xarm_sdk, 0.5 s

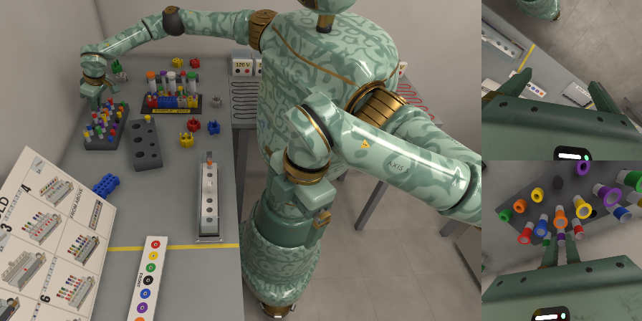R 572 -520 74, 18 -17 -97, 66 75 -1, 15. L 356 329 327, 1 0 -100, 0 100 0, 110. Base. Camera 619 559 805, -38 -59 -72, -87 50 5
right.set_servo_cartesian([571.6, -519.6, 73.9, -179.6, 14.1, 138.7])
right.set_gripper_position(117)
left.set_servo_cartesian([355.6, 329.3, 327.0, 180.0, 0.3, -180.0])
left.set_gripper_position(850)
base.move(0.0, 0.0, 0.0)

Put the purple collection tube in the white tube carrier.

right.set_servo_cartesian([572.6, -520.0, 150.8, -179.6, 14.1, 138.7])
right.set_gripper_position(93)
base.move(0.1, -0.1, 0.0)
